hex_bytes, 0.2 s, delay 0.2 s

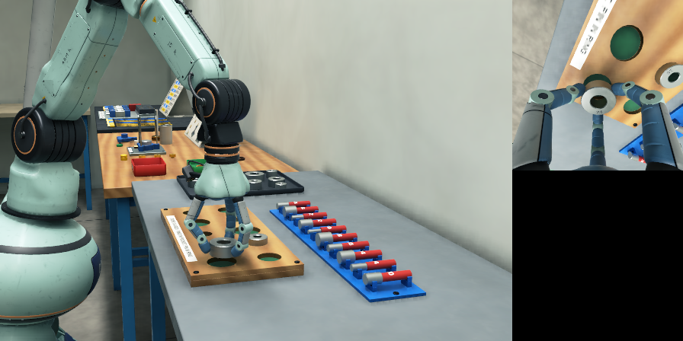R -59 339 985, 0 100 0, 96 0 28, 45, tips 0 -29 146, 26 16 146, -27 16 146. Base. Camera 380, 0 20 98, 100 0 0

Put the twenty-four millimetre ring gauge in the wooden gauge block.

7FD7F7858800800800C9C800800800800800800800800800800800800
